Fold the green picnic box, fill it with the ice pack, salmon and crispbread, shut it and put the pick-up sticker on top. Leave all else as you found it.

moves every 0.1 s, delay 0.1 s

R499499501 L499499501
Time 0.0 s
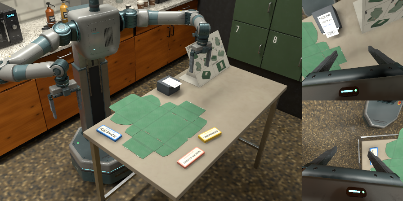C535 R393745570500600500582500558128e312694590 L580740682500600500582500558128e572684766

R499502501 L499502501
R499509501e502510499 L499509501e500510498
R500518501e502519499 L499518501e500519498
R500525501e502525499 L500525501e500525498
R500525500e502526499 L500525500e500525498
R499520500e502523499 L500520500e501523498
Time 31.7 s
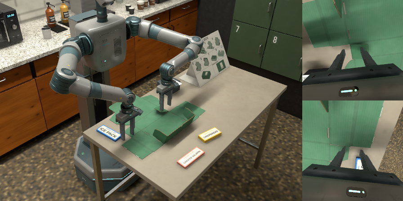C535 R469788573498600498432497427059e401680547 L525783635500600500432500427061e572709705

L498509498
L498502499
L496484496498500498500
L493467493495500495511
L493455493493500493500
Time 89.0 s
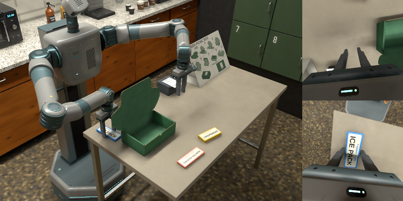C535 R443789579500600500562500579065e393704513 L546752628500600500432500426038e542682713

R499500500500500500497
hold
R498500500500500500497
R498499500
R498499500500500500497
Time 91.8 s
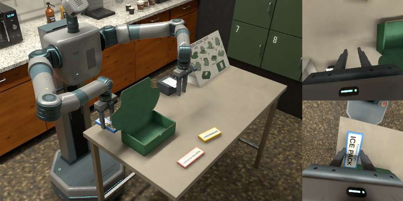C535 R441768576499600500561500579058e387688509 L548752627499600500438500422045e542682712

R466477447500488500500 L518502497500477499503
R463488442500486500500 L518502497500476499500
R462495440500484501500e423497492 L519502497500476500503
R462498440500484501500 L519503498500477500500e501500491
R466499439500483500500 L520503499500477500504
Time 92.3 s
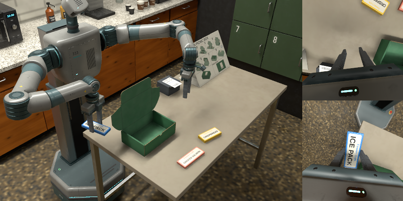C535 R426760553500600501545499589058e354684505 L557754626500600500469500405051e543684710

R474498437499481500500 L520503499500477499500
R490499437499480500500 L519503498500477499503
R513499440499479500500 L519503498500477499500
R535499446499480500500 L520503498500477500504
R550499453499481500500e543499496 L521504499500477500500
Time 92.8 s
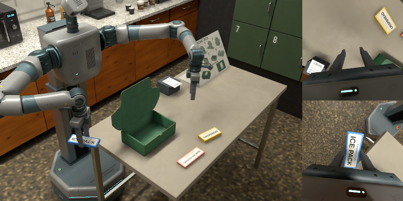C535 R421760526500600501518499598058e340686505 L565755625500600500503500400062e543684707

R559499461499482500500e556496497 L520504499500477500503
R562498467499482500500 L519503499500477499500
R564498479499481499500 L519503498500477499503
R565498496499480499500 L519502498500477499500e501501485
R563499517499479499500 L519502498500477500504e500500486
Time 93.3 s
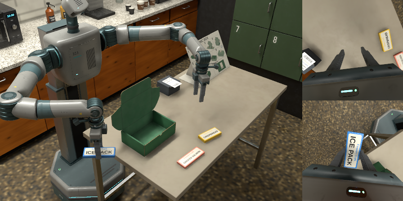C535 R443760511499600501494499600058e358685505 L573757624500600500534500406068e543685704

R558499537498480499500 L519502498500477500500e500501485
R552498550499481499500 L520502498500477500503e500503483
R548498557499482499500 L520503499500477499500e500504484
R545498557500483499500 L519503499500477499504e500503483
R543499557500483499500 L519503498500477499500
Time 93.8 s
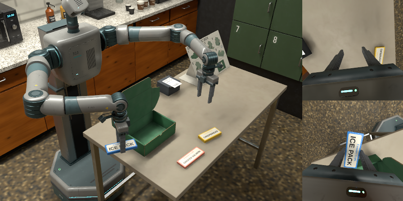C535 R467760524499600500465500594058e384685509 L582759623499600500564501423075e543685699

R542499557500483500500 L519502498500477499503
R542499557500483500500e556502527 L519502498500477499500
R543499557500484500500e554499530 L518502497500477499503
R542498556500484499500 L518503498500477500500
R540502555500484499500 L514502498500481500500
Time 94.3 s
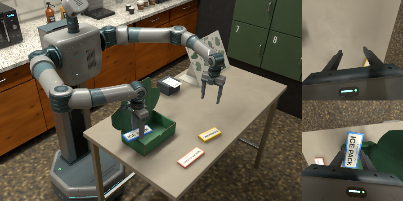C535 R489761551499600500441500581058e412684522 L592761622500600500588500453085e543687691

R537508552500484499500 L508500499
R529521542500488499500
R516535528500492499500
R505546514e511528510
R498551506e506530506
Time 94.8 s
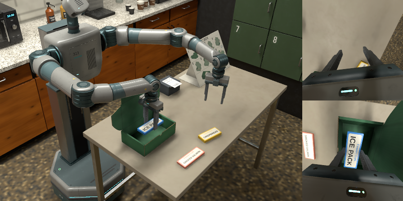C535 R502767568499600499427500569058e426689532 L596762621499600500594501465085e543688689

R496546503e504529505
R496535503e501523503
R497524502e503516504
R498515501
R499509500
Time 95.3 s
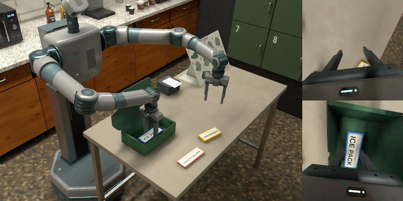C535 R502786570500600499427500568058e427700533 L595761621500600500594500465085e543687689

hold
hold
R498499500
hold
hold
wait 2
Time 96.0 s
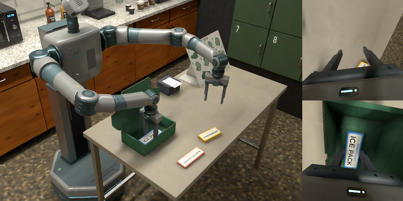C535 R501788570500600499427500568058e427701533 L595761621500600500594500465085e543687689

R499499500500500500517
hold
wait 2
R498496500
R499483500
R499467499
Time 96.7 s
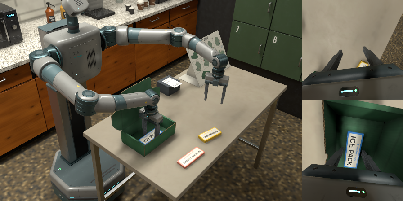C535 R502788570500600499427500568075e427701533 L595761621500600500594500465085e543687689

R500449499
R500440498500499500497
R501447498500494500500e501470500 Le499502495
R501463498501488500500
R501480498501482501500
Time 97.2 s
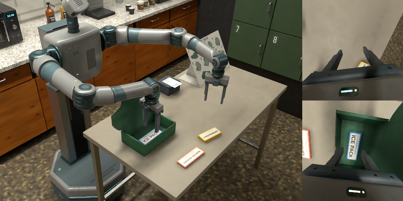C535 R502767570500600499424501565072e426688532 L595761621500600500594500465085e543687689

R501489498500479501497
R500493498500478500500
R500494499500478500497
R500494499500477500500
R500494499500477500497
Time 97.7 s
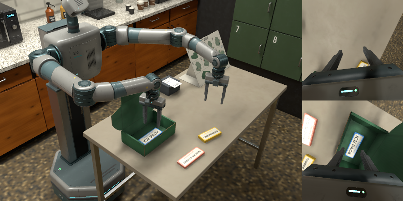C535 R503763569500600500409500542066e426687532 L596762621500600500594500465085e543687689

R500494498500477499500
R500494498500478499497e501497501
R500494498500478500500
R501494498500478500500
R501494498500477500500
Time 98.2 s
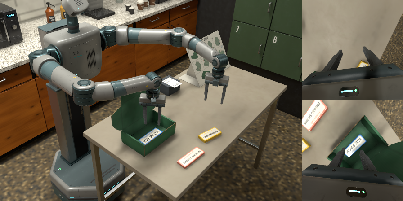C535 R504761568500600500400500509060e426686532 L595762621500600500594500465085e543688689

R500494498500477500497
R500494499500477500500
R500494499500477500497
R501494499500477500500
R500494498500478500497e502498502
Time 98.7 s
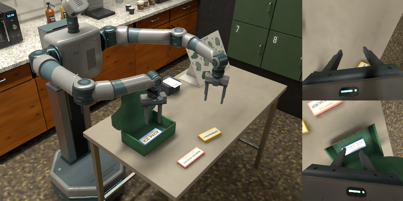C535 R505759567500600500403500474054e427686533 L595761621500600500594500465085e543688689

R500494498500478500500e502498502
R500494498500478499497e501497501
R500494498500477499500
R500494498500477500500
R500494498500477500500
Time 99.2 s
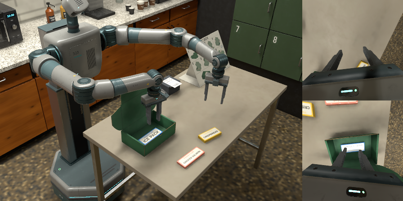C535 R505756567500600500418500443048e427684533 L595762621500600500594500465085e543687689

R501494499500478500497
R500494499500478500500
R500494499500478500497
R500494499500477500500
R501494498500477500497
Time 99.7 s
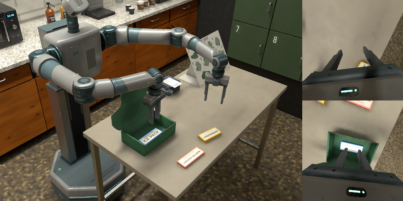C535 R506754566500600500441500419042e427684533 L595761621500600500594500465085e543687689

R501494498500477500500e502496503
R500494498500479500500e503497503
R499495499500485500500
hold
hold
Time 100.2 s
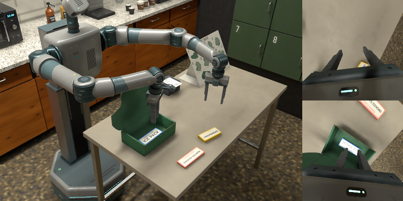C535 R507752565500600500470500405039e428683533 L595761621500600500594500465085e543688689

hold
hold
B500500496
B500500485
B500500470
B500500456
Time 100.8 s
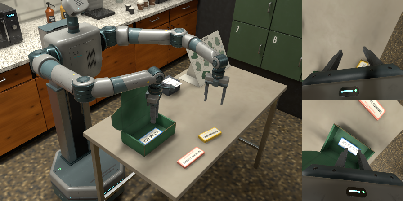C535 R504752562500600500469499405039e422683532 L594762615500600500593500462085e544688682

B500500444
B500500435
B500500429
B499500427
B499500429
